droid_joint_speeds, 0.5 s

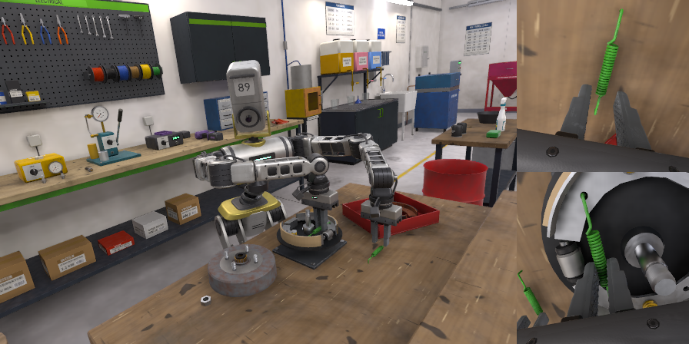R joints 99 8 -94 80 -82 88 -38, 463 24 91, 3 1 -100, -95 -32 -3, 11. L joints 96 23 -104 61 101 -82 -35, 572 169 40, 0 0 -100, -94 -33 0, 26. Torso joints 305. Base. Camera 1226 -518 567, -88 39 -28, 43 90 -10

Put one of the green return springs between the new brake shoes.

[-0.06, 0.00, -0.04, 0.00, -0.05, -0.05, 0.00, 0.95, -0.01, -0.01, 0.00, -0.02, 0.00, 0.00, -0.01, 0.76, 0.000, 0.000, 0.000, 0.000]
